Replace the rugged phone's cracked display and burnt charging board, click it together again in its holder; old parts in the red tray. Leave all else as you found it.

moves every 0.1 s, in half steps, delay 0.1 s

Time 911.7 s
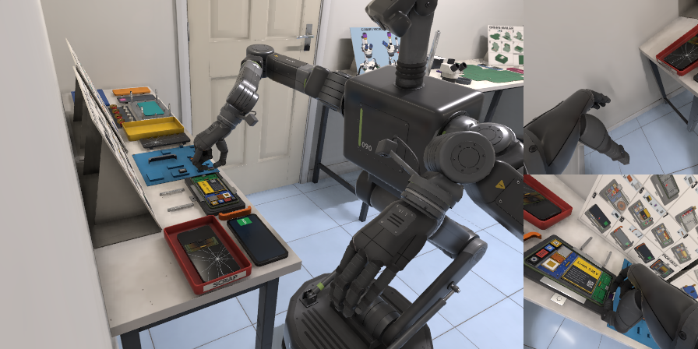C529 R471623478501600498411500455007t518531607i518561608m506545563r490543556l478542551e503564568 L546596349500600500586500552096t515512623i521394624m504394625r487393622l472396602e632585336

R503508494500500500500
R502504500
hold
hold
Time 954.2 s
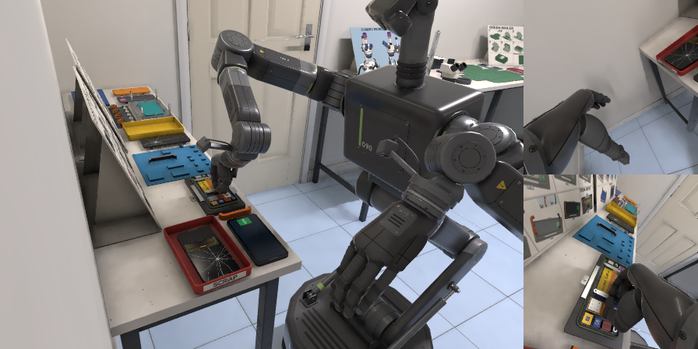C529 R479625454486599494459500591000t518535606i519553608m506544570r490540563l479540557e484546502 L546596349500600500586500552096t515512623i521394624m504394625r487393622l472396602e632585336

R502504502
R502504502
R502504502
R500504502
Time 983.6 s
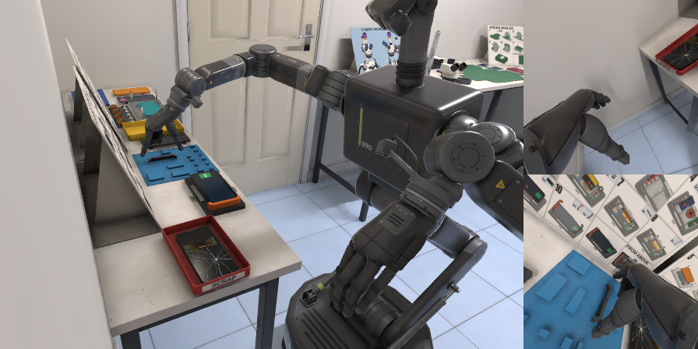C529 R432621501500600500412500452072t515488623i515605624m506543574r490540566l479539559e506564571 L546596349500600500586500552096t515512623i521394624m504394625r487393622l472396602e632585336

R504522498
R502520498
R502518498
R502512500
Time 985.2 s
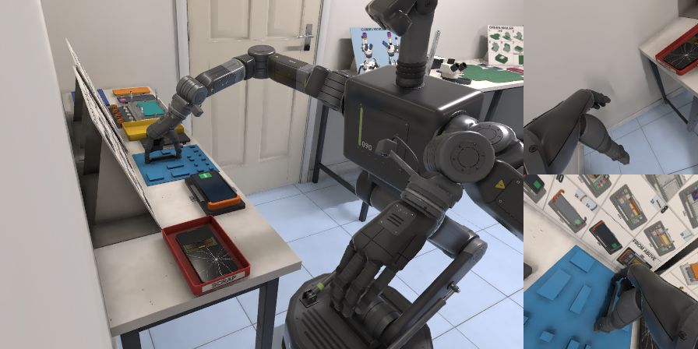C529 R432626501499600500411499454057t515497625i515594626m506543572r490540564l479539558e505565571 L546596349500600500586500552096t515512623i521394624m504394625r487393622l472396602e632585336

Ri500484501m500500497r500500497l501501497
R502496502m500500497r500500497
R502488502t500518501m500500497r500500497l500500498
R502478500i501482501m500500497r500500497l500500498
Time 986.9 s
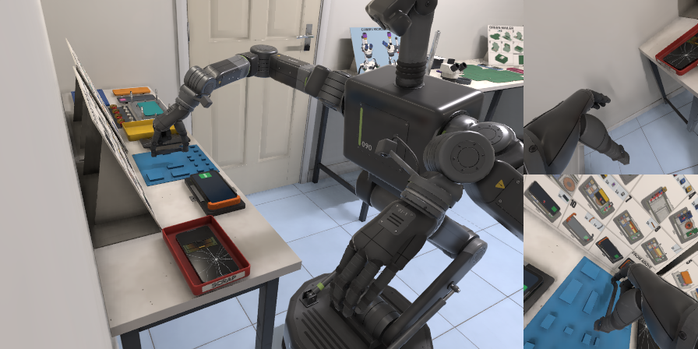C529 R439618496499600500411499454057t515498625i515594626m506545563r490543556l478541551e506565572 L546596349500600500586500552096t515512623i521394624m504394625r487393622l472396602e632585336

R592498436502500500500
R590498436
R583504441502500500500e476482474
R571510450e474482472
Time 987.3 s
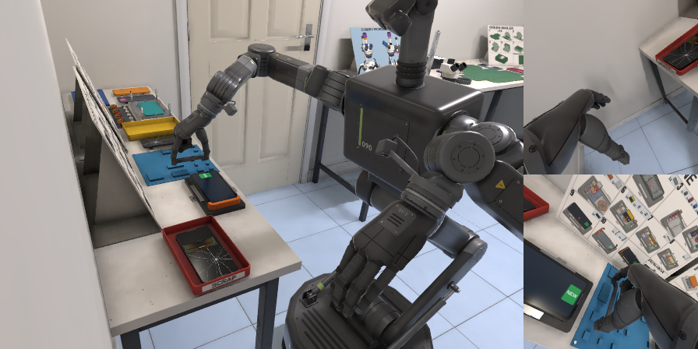C529 R456617484499600501411499454057t515498625i515594626m506545563r490543556l478541551e504564570 L546596349500600500586500552096t515512623i521394624m504394625r487393622l472396602e632585336

R547518468e480490478
R523524484500500500500e487498487
R511518489e491498489
R509508489
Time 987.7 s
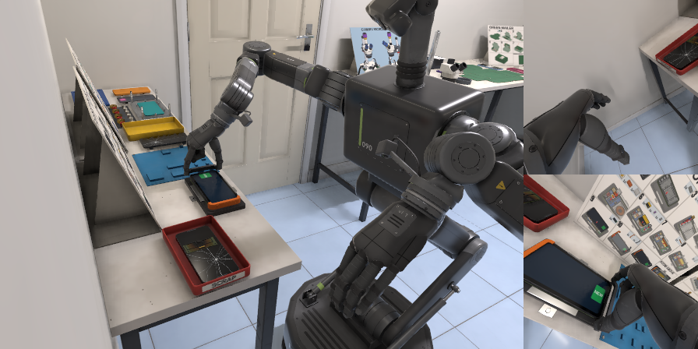C529 R466621476498600502411500454057t515498625i515594626m506545563r490543556l478541551e500561565 L546596349500600500586500552096t515512623i521394624m504394625r487393622l472396602e632585336

R509504491
R505504494
R502506498494498497500
R500508502488498495500
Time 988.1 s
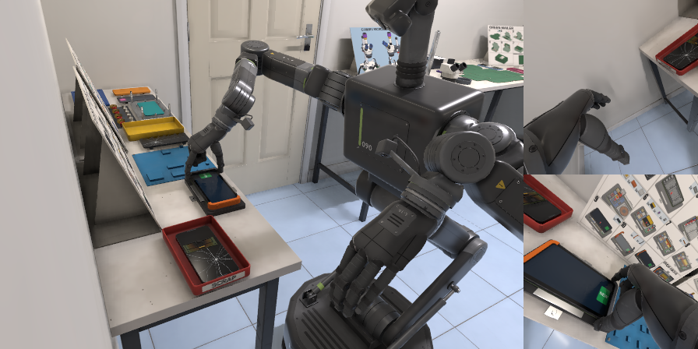C529 R467623474498600502411499454057t515498625i515595626m506545563r490543556l478541551e499561563 L546596349500600500586500552096t515512623i521394624m504394625r487393622l472396602e632585336

R500510504485500493500
R502510504485500493500
R502506504491500493500t502518501i500483501l500501500
hold
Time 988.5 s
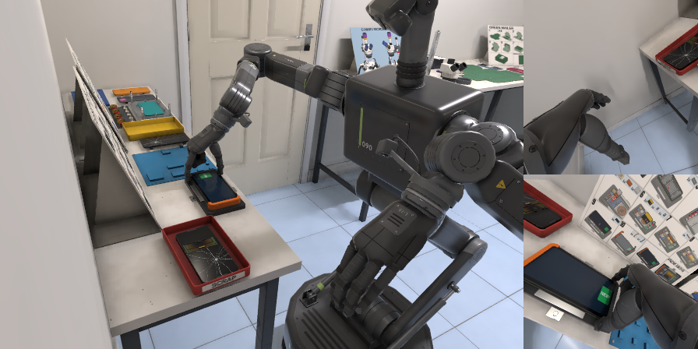C529 R467624474503600492412499453057t515498625i515595626m506545563r490543556l478541551e501563567 L546596349500600500586500552096t515512623i521394624m504394625r487393622l472396602e632585336

hold
R502506502
hold
R502506504494500497500
R500506504489500493500
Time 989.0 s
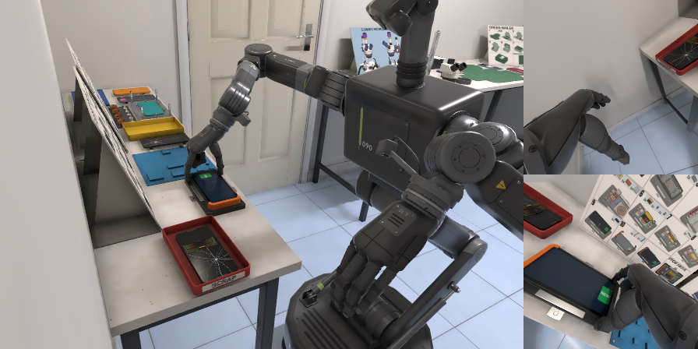C529 R467624474504600491412499453057t515498625i514595626m506545563r490543556l478542551e502564567 L546596349500600500586500552096t515512623i521394624m504394625r487393622l472396602e632585336

R499508506483502490500
R499508506481502490500
R499508506483500490500
hold
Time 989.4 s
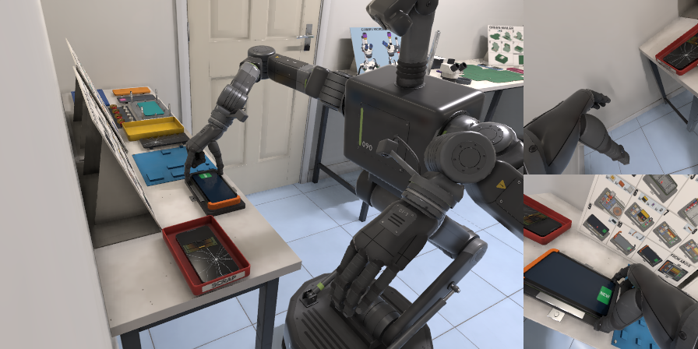C529 R467624474509598481411499453057t516498625i515595626m506545563r490543556l478542551e505566571 L546596349500600500586500552096t515512623i521394624m504394625r487393622l472396602e632585336

hold
Rt499517501
hold
hold
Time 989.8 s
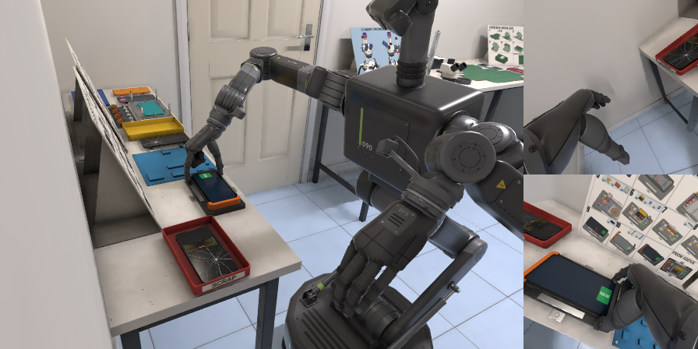C529 R467624474511597477412499453056t517499625i515595626m506545563r490543556l478542551e507567572 L546596349500600500586500552096t515512623i521394624m504394625r487393622l472396602e632585336

R502500502
R502494502t499513501i501487501
Rt499504501i500495501
Rt500499500i500500501
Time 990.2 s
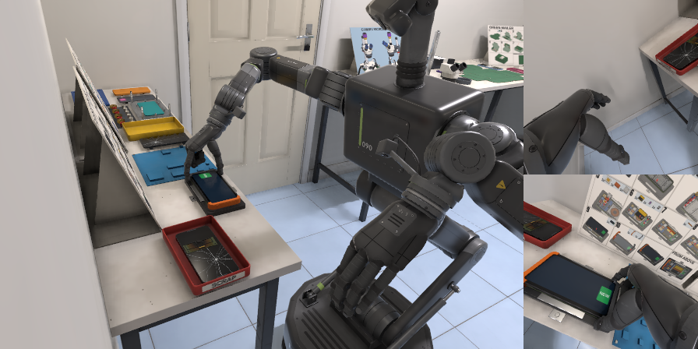C529 R467624475511597477412499453057t516499625i515595625m506545563r490543556l478542551e507567572 L546596349500600500586500552096t515512623i521394624m504394625r487393622l472396602e632585336

Rt501499500i500501500
R502496500t501498500i500501500
Rt500498500i500501500
Rt500495499i500505499m500499502r500499501l500499501
Rt499495499i500505499m500499505r500499502l500500503
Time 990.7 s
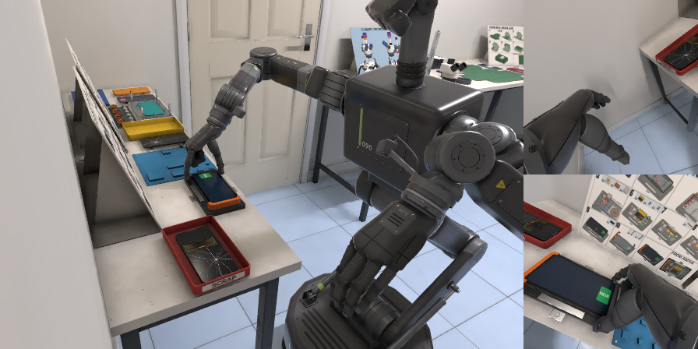C529 R467624475511597477412499453061t517495625i515598625m506545563r490543556l478542551e507567572 L546596349500600500586500552096t515512623i521394624m504394625r487393622l472396602e632585336

Rm500498507r500498506l500499504
Rt499498500m500499507r500499504l501498506
Rm500500506r500499506
Rr500499505l500500502
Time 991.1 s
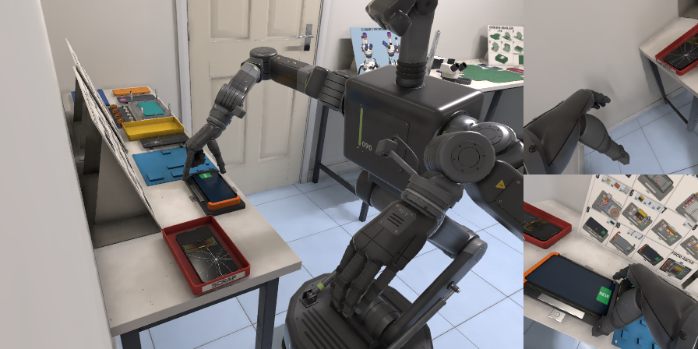C529 R467624475511597477412499453068t516490624i515604624m506543569r490541560l478541554e507567572 L546596349500600500586500552096t515512623i521394624m504394625r487393622l472396602e632585336

Rr500499503l500500502
Rm500500501r500500502
hold
Rl501499501
hold
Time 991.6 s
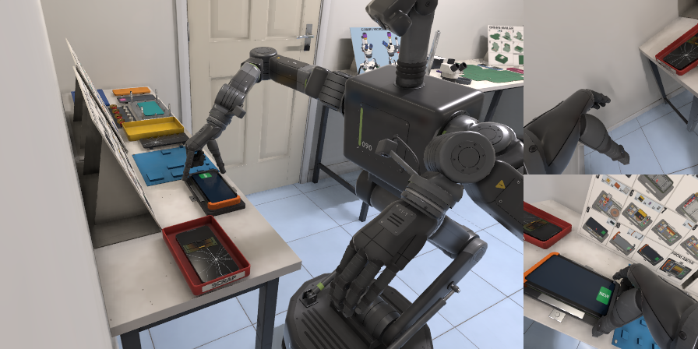C529 R467624475511597477412499453068t516490624i515603624m506543574r490540566l478540559e507567572 L546596349500600500586500552096t515512623i521394624m504394625r487393622l472396602e632585336

hold
R502482502
R502466502
R499452510
R494450520504500502500t500498499i501502499
R487442537510500505500
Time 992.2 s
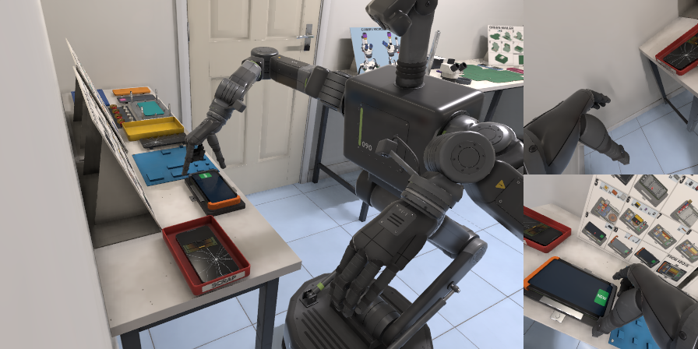C529 R467619475511597477412499453068t516490624i515603624m506543574r490540566l479539560e508567573 L546596349500600500586500552096t515512623i521394624m504394625r487393622l472396602e632585336

R484436551517500508500
R480430563519500510500
R478428568521500510500
R478428568519498510500
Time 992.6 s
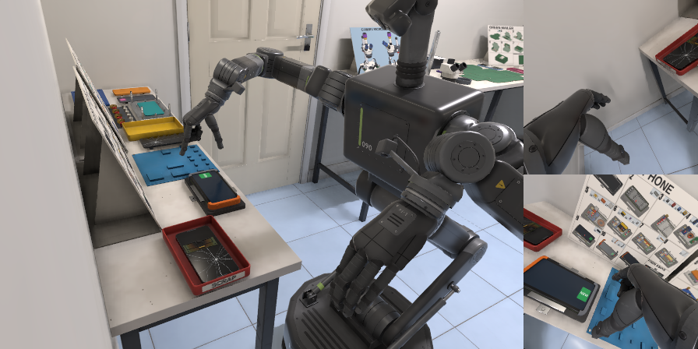C529 R464607485507599486412499453069t516488623i515601625m506543574r490540566l479539560e511567576 L546596349500600500586500552096t515512623i521394624m504394625r487393622l472396602e632585336

R481436561517498508500
R486452545514500505500
R489466529510500505500
R495482514506500503500
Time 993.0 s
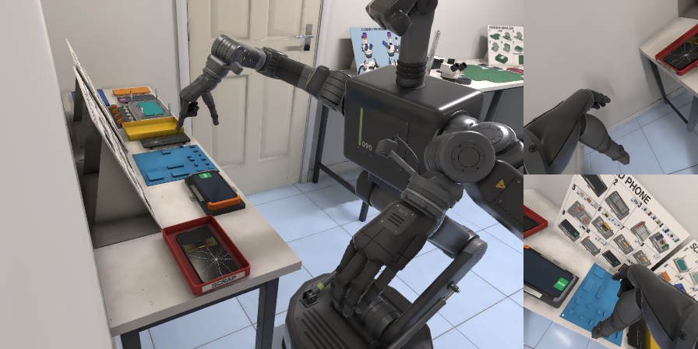C529 R459595497501600497412500453069t516488623i515601625m506543574r490540566l479539560e514567578 L546596349500600500586500552096t515512623i521394624m504394625r487393622l472396602e632585336

hold
hold
hold
hold
R502500500
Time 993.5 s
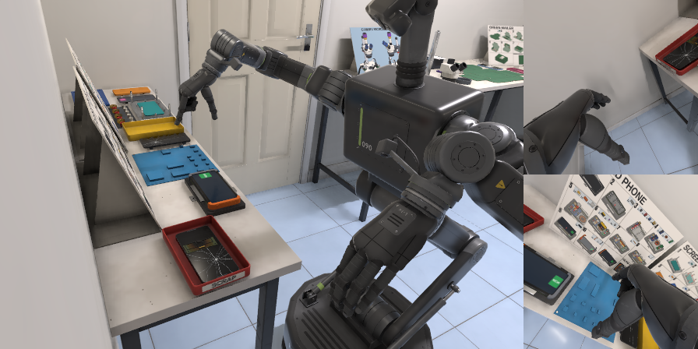C529 R458593499500600500412500453069t516488623i515601625m506543574r490540566l479539560e514567578 L546596349500600500586500552096t515512623i521394624m504394625r487393622l472396602e632585336

hold
hold
hold
hold
R500498500
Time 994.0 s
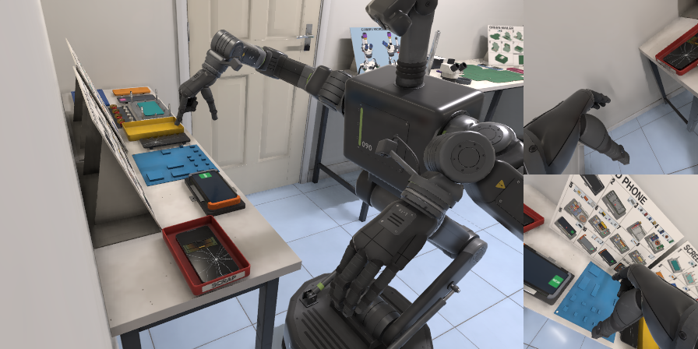C529 R458593499500600500412500453069t516488623i515601625m506543574r490540566l479539560e514567578 L546596349500600500586500552096t515512623i521394624m504394625r487393622l472396602e632585336

hold
hold
hold
hold
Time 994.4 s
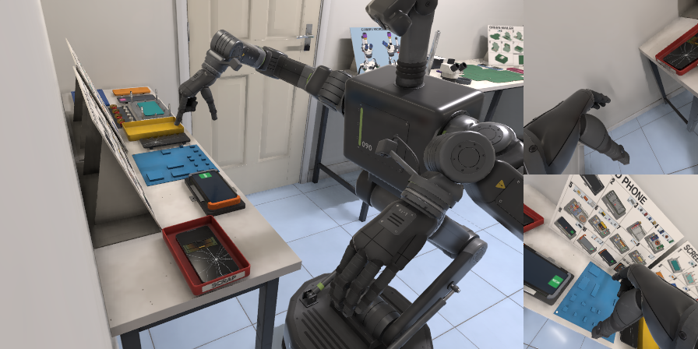C529 R458593499500600500412500453069t516488623i515601625m506543574r490540566l479539560e514567578 L546596349500600500586500552096t515512623i521394624m504394625r487393622l472396602e632585336

R502498500
done
